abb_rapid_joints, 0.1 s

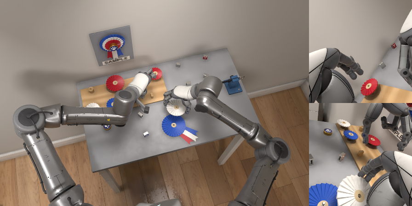R joints 61 44 -44 108 86 -73 6, 615 -50 85, -17 8 -98, 42 91 0, 83, tips 11 2 133, 26 101 136, 7 101 135, -11 46 62. L joints 86 60 -91 121 27 -54 92, 685 84 132, 32 -13 -94, -89 29 -34, 83, tips 10 -1 134, 26 -100 136, 7 -100 135, -11 -44 71. Torso joints 580. Base. Camera 55 -11 1328, 42 5 -91, 9 -100 -1
T_ROB_R: MoveAbsJ [61.3,44.0,-43.6,107.7,86.4,-73.0,6.4], vmax, fine, tool0;
T_ROB_R: g_MoveTo 83.4;
T_ROB_R: Set_thumb [10.6,1.6,133.3];
T_ROB_R: Set_index [25.8,101.3,135.6];
T_ROB_R: Set_middle [7.3,101.0,135.2];
T_ROB_R: Set_ring [-11.2,46.1,61.6];
T_ROB_L: MoveAbsJ [86.4,60.3,-91.4,121.2,26.6,-53.7,91.7], vmax, fine, tool0;
T_ROB_L: g_MoveTo 83.1;
T_ROB_L: Set_thumb [10.5,-0.9,133.8];
T_ROB_L: Set_index [26.0,-100.2,135.7];
T_ROB_L: Set_middle [7.1,-100.2,135.1];
T_ROB_L: Set_ring [-10.6,-43.5,71.1];
Set_torso [579.9];
Set_base [0.0,0.0,0.0];

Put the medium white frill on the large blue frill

T_ROB_R: MoveAbsJ [59.9,45.3,-45.4,112.5,79.5,-71.5,7.5], vmax, fine, tool0;
T_ROB_R: g_MoveTo 68.4;
T_ROB_R: Set_thumb [9.6,9.5,133.6];
T_ROB_R: Set_index [25.3,99.2,136.5];
T_ROB_R: Set_middle [7.6,95.9,135.2];
T_ROB_R: Set_ring [-11.2,45.9,61.9];
T_ROB_L: MoveAbsJ [91.8,53.9,-94.4,109.3,43.5,-50.1,82.7], vmax, fine, tool0;
T_ROB_L: g_MoveTo 83.2;
T_ROB_L: Set_thumb [10.0,-1.1,133.8];
T_ROB_L: Set_index [26.0,-99.8,135.6];
T_ROB_L: Set_middle [7.0,-99.8,135.1];
T_ROB_L: Set_ring [-10.6,-43.5,70.5];
Set_base [-0.1,0.1,0.0];
